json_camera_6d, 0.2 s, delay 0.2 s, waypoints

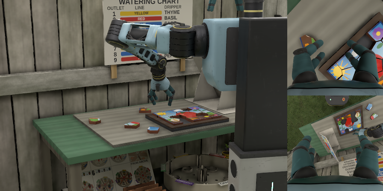R 346 -372 1732, 1 97 23, -99 4 -13, 112, tips 19 -66 131, 19 66 131, -19 66 131, -19 -66 131. L 89 23 1918, 14 78 61, 96 5 -29, 56, tips 19 36 131, 19 -36 131, -19 -36 131, -19 37 131. Base. Camera 545, -1 -97 -23
{"right": {"position": [0.346, -0.372, 1.732], "rotation": [0.137, 0.226, -0.964, -0.990, 0.043, -0.131], "gripper": 0.112, "thumb": [0.019, -0.066, 0.131], "index": [0.019, 0.066, 0.131], "middle": [-0.019, 0.066, 0.131], "ring": [-0.019, -0.066, 0.131]}, "left": {"position": [0.089, 0.023, 1.918], "rotation": [0.251, -0.628, 0.737, 0.957, 0.047, -0.285], "gripper": 0.056, "thumb": [0.019, 0.036, 0.131], "index": [0.019, -0.036, 0.131], "middle": [-0.019, -0.036, 0.131], "ring": [-0.019, 0.037, 0.131]}, "base": [0.000, 0.000, 0.000]}

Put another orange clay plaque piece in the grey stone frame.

{"right": {"position": [0.346, -0.372, 1.732], "rotation": [0.137, 0.226, -0.964, -0.991, 0.042, -0.131], "gripper": 0.112, "thumb": [0.019, -0.066, 0.131], "index": [0.019, 0.066, 0.131], "middle": [-0.019, 0.066, 0.131], "ring": [-0.019, -0.066, 0.131]}, "left": {"position": [0.003, 0.027, 1.978], "rotation": [-0.126, -0.588, 0.799, 0.991, -0.045, 0.124], "gripper": 0.056, "thumb": [0.019, 0.036, 0.131], "index": [0.019, -0.036, 0.131], "middle": [-0.019, -0.036, 0.131], "ring": [-0.019, 0.037, 0.131]}, "base": [0.000, 0.000, 0.000]}
